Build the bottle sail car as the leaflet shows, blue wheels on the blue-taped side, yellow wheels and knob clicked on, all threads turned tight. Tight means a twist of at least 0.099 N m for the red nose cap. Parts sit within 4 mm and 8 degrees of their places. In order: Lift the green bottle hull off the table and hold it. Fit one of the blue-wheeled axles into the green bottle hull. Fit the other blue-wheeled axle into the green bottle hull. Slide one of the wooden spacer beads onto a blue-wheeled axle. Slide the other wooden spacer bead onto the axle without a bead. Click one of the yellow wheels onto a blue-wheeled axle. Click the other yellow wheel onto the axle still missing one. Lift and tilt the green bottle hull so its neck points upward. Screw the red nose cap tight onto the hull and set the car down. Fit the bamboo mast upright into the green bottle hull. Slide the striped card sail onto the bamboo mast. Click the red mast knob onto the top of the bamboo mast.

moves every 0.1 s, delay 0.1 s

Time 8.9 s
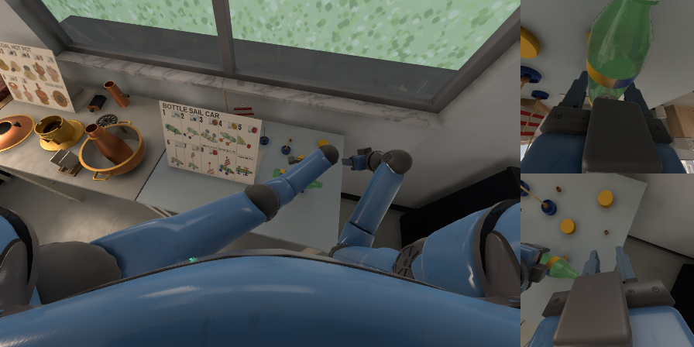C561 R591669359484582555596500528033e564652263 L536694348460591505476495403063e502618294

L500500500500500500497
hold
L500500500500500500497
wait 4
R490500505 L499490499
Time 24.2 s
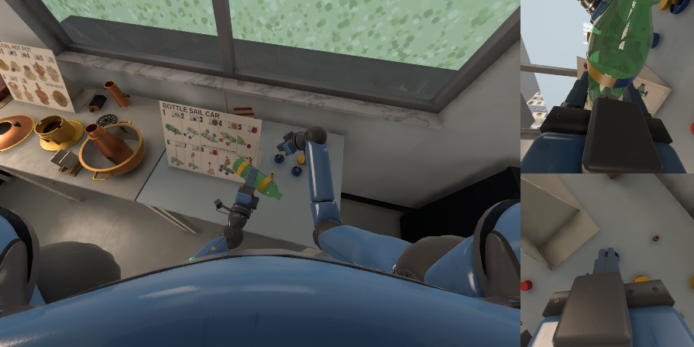C561 R523678381457581540569500573004e554648280 L497659337528505596496600496061e426647222

R500501500
hold
hold
hold
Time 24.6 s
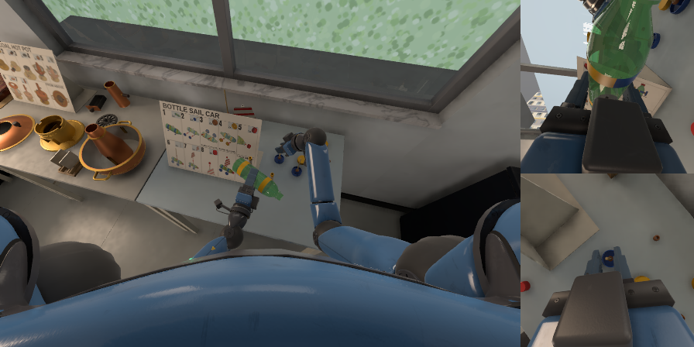C561 R523679381457581541569499573026e555648279 L497659337528505596496600496061e427647222

hold
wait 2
R505491496
R510482492500501500506
R515479494499503500500
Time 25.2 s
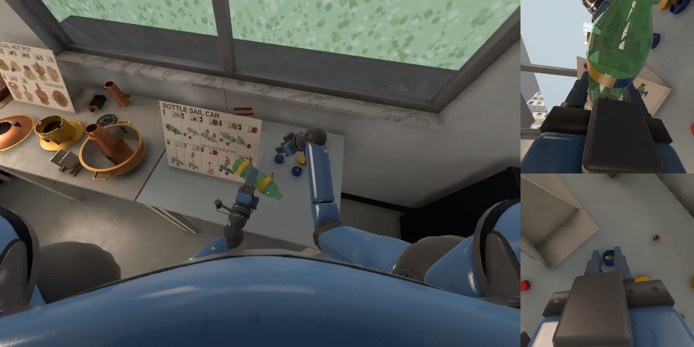C561 R524678380457581541569499573026e555648278 L497659336528505596496600496061e427647222

R519480499497506499500 L502500500
R521487511496512498500 L511500500
R521496522495516498500 L521500501
R521502527494517498500 L531500506
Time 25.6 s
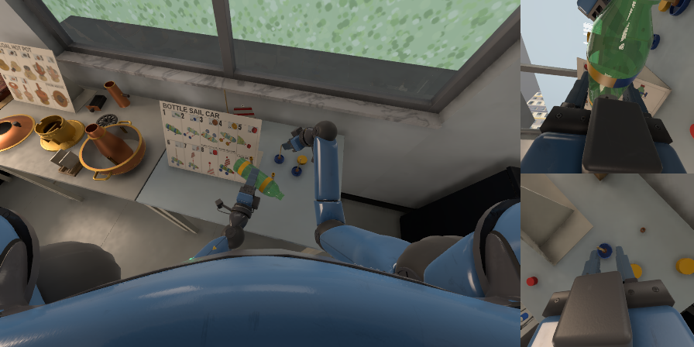C561 R532670381463583542576501565032e556648281 L499659337528505596496600496061e427647224

R521504527494517498500 L538499513
R522507525494518497500 L541499521
R522509525494518497500 L541500528
R521511525494518497500 L537500535
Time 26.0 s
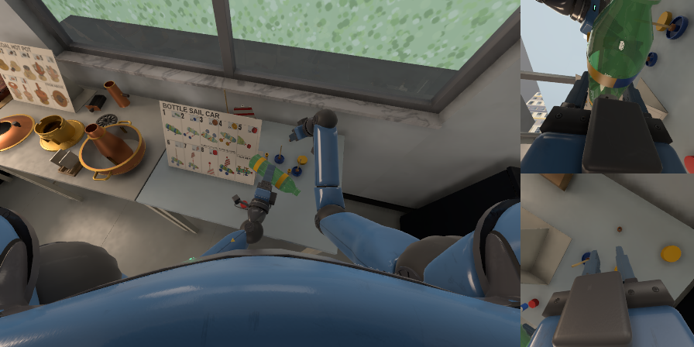C561 R541672392477588542590503543032e556643291 L514659342528505596496600496061e436651236

R521513524494517497500 L530499539500501500500
R520515524495517497500 L520499538
R519515522495516498500 L511500534
R515512517496513498500 L505500527
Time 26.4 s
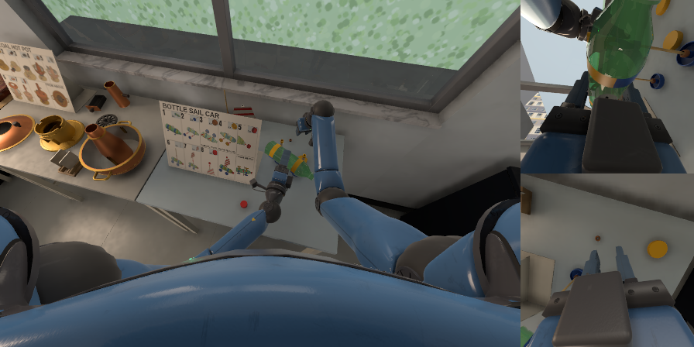C561 R550678403492592538599502517032e556636302 L528659358528505596496600496061e452653249

R511508512497509498500 L501500518
R505504506 L499500509
R502501501500501500500
hold
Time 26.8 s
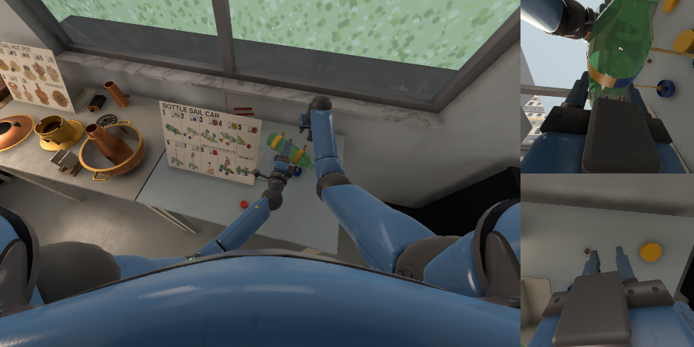C561 R555682409499594534600500503032e556630309 L529659367529505596496600496061e456652254

L500499499
hold
hold
L500501500
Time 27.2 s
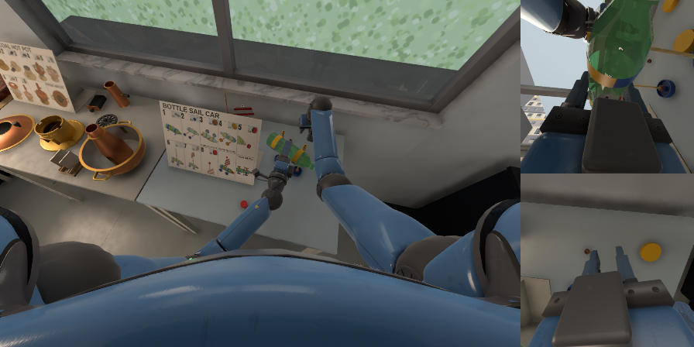C561 R555682409499594534600500503032e557631309 L529659367529505596496600496061e456652254

L500503500
L500505500501500499500
L500505499
L500505499500500500500
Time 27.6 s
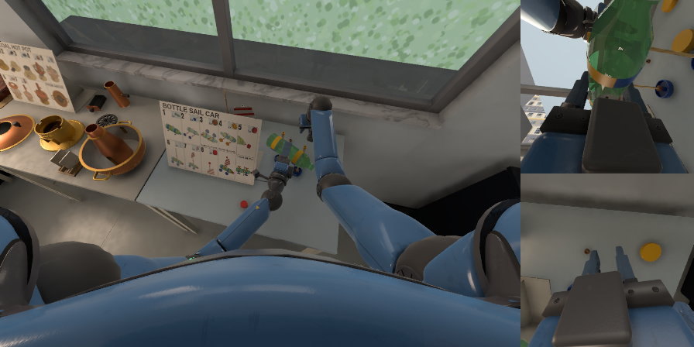C561 R555682409499594534600500503032e557631309 L529661367529504596497600497061e457652254

L500505500
L500505500
L500505500
L500505500
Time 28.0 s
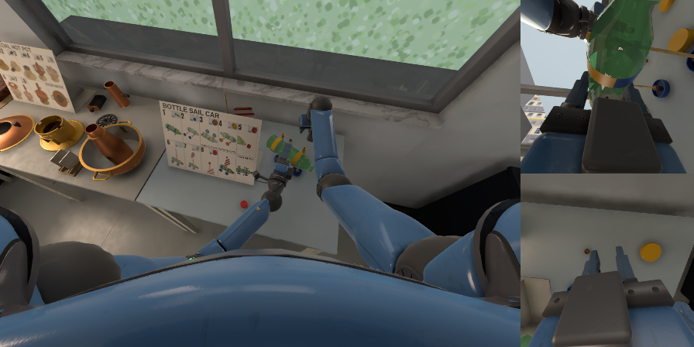C561 R555682409499594534600500503032e557631309 L529663367529504596497600496061e457652254

L500505500
L500504500
L500503500
hold
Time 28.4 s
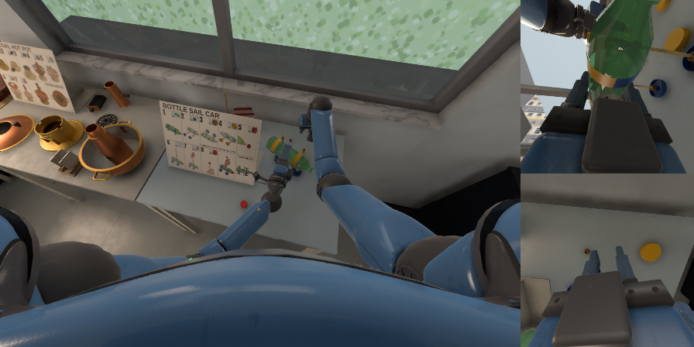C561 R555682409499594534600500503032e557631309 L529665367529504596497600496061e457652254

hold
L500508499
L500517499
L500524500
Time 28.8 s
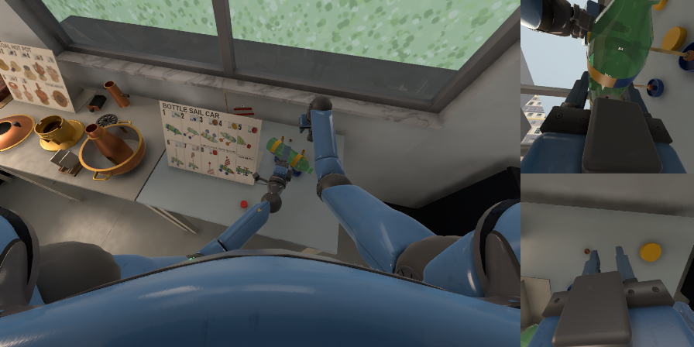C561 R555682409499594534600500503032e557631309 L529668367529505596497600496061e457652255

L500527500
L500527500
L500525500
L500521500
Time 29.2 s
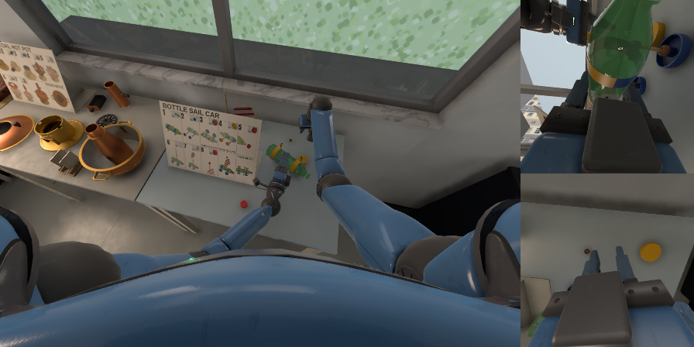C561 R555682409499594534600500503032e557631309 L529680367529504596497600497061e459652256

L500516499
L500511500
L500507500
hold
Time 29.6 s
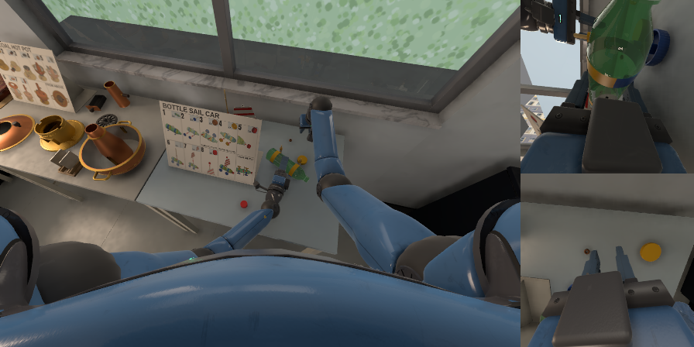C561 R555682409499594534600500503032e557631309 L529686367529504596497600497061e461651259

hold
L500500500
hold
hold
R490505500
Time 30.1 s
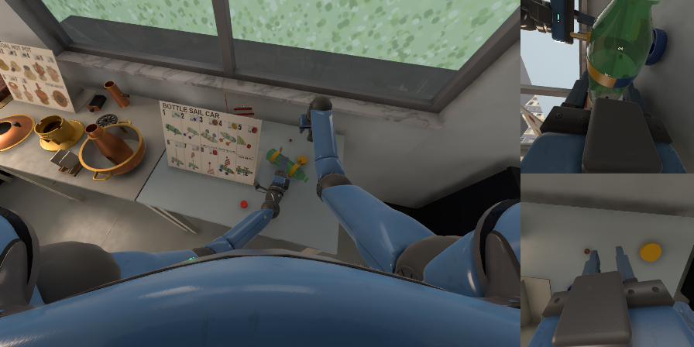C561 R555682409499594534600500503032e557631309 L529687367529504596497600496061e461651259

R480511500
R474515499
R472515500
R476513500
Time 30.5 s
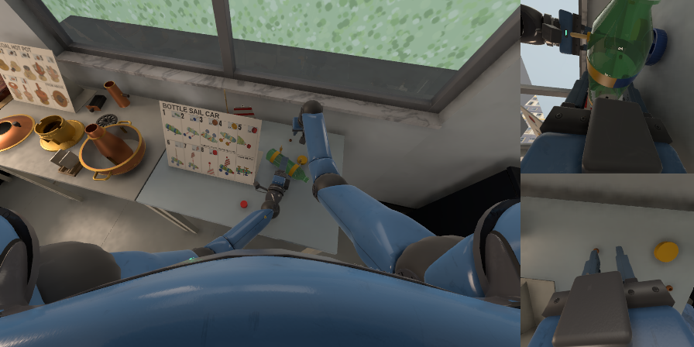C561 R547687409499594534600500503032e553631309 L529687367529505596497600496061e461651259

R483509499
R491505499
hold
hold
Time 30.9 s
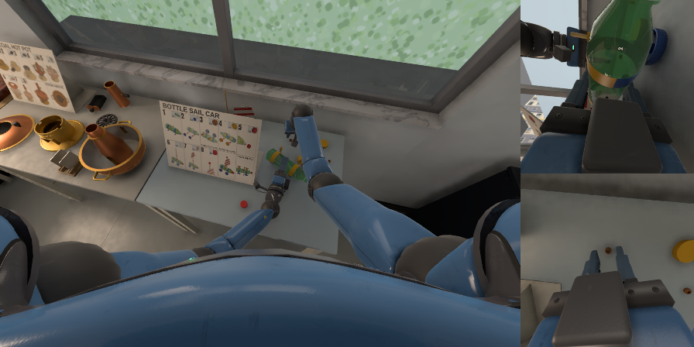C561 R540691409499594534600500503032e550630309 L529687367529505596497600496061e461651259

R500507501
R499514502
R499516503500501500500
R500515503
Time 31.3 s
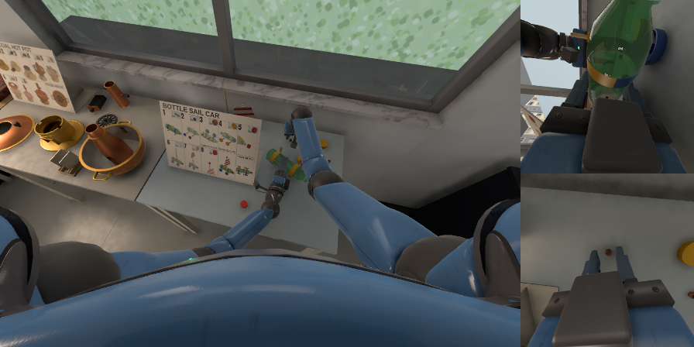C561 R540695410499594534600500503032e550629310 L529687367529505596497600496061e461651259

R500513502
R500511501
R500505501
hold
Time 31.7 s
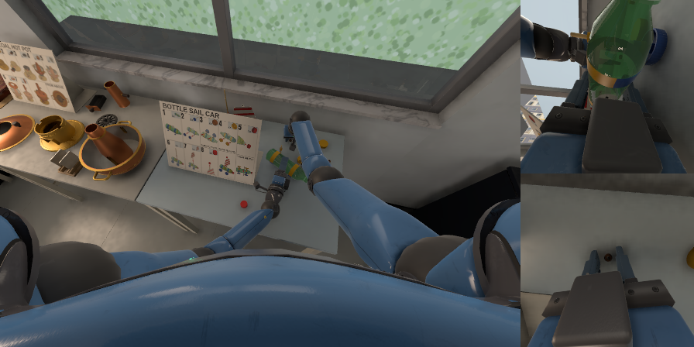C561 R540700410499594534600500502032e550627313 L529687367529505596497600496061e461651259

R500500500
R500500500500500500479
hold
hold
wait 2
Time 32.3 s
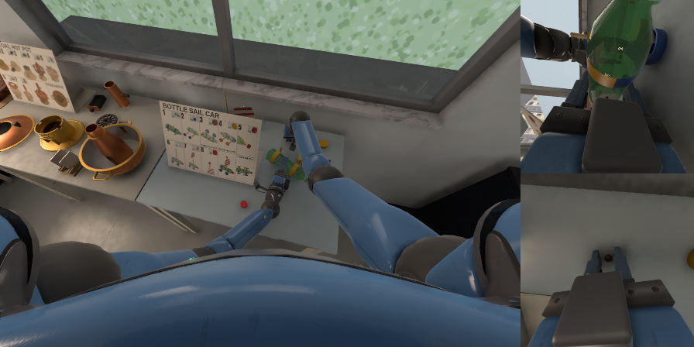C561 R540700411499594534600500502019e550626313 L529687367529505596497600496061e461651259

hold
hold
R500500500500500500496
R500500500500500500505
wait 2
R500490499
R499480497500501500500
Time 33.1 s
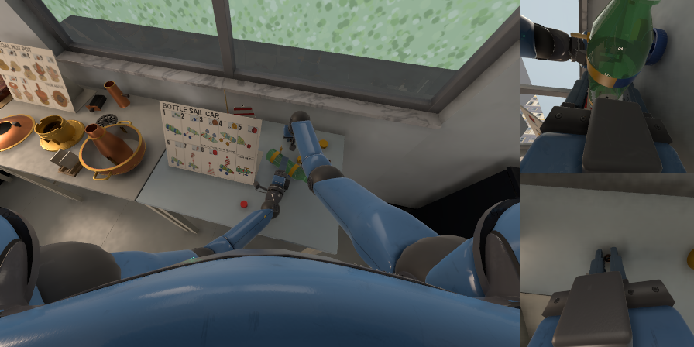C561 R540700411499594534600500502014e550626313 L529687367529504596497600496061e461651259

R496473492500505500500
R493468486500509500500
R490464481500512499500
R488462478500514500500
